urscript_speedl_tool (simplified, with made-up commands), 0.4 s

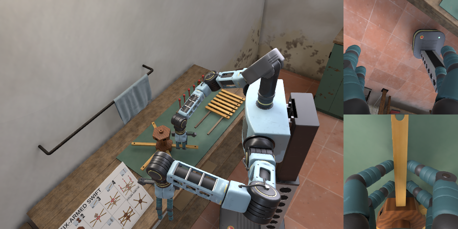R -87 1335 982, 0 100 -2, -17 -2 -99, 15, tips 19 -16 130, 19 15 130, -19 15 130, -19 -16 131. L -115 921 446, 0 100 0, 17 0 99, 112, tips 19 66 131, 19 -66 131, -19 -66 131, -19 66 131. Base. Camera 1404, -8 73 68, 99 11 0

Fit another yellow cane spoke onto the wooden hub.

right: speedl(in_tool([0.000, 0.000, 0.000, 0.00, 0.00, 0.00]), a=5)
right: rq_move(197)
right: set_thumb([0.000, -0.010, 0.003])
right: set_index([0.000, 0.012, 0.003])
right: set_middle([0.000, 0.013, 0.003])
right: set_ring([0.000, -0.012, 0.003])
left: speedl(in_tool([0.000, 0.000, 0.000, 0.00, 0.00, 0.00]), a=5)
left: rq_move(0)
left: set_thumb([0.000, 0.000, 0.000])
left: set_index([0.000, 0.000, 0.000])
left: set_middle([0.000, 0.000, 0.000])
left: set_ring([0.000, 0.000, 0.000])
set_base([0.000, 0.000, 0.000])
